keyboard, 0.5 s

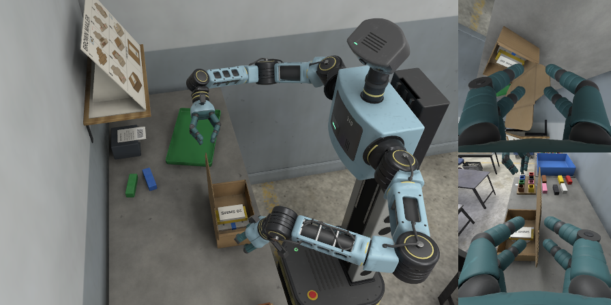R -86 975 1019, 16 43 -89, -98 -3 -19, 25, tips 19 -20 131, 19 20 130, -19 20 131, -19 -20 130. L 47 1039 670, -33 86 39, -70 5 -71, 28, tips 19 22 131, 19 -22 131, -19 -22 131, -19 22 131. Base. Camera 1249, -1 72 70, 100 1 0

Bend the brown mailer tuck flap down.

R> d7 f23 s49 L> a44 r15 s3 k1 e19 j14
